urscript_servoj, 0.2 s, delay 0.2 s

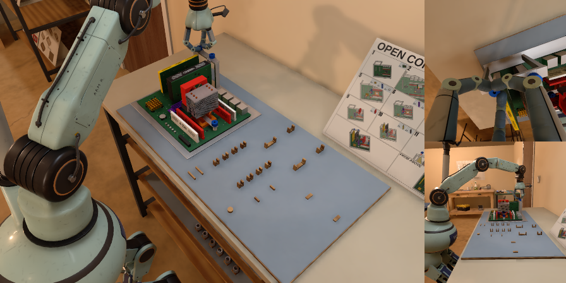R joints -25 41 53 -4 77 166, 567 263 125, 0 0 -100, -77 -64 0, 11, tips 0 -13 131, 9 -4 128, -5 16 131. Torso joints 208. Base. Camera -36 -581 726, 42 56 -71, 78 -63 -4
servoj([-0.4386, 0.7087, 0.9168, -0.0783, 1.3498, 2.8956])
rq_move(235)
set_thumb([0.000, -0.013, 0.131])
set_index([0.009, -0.004, 0.128])
set_middle([-0.005, 0.016, 0.131])
set_torso([0.208])
set_base([0.000, 0.000, 0.0000])

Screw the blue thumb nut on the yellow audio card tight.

servoj([-0.4396, 0.7071, 0.9185, -0.0782, 1.3503, 2.9140])
rq_move(255)
set_thumb([0.000, -0.008, 0.128])
set_index([0.004, 0.008, 0.129])
set_middle([-0.006, -0.002, 0.127])
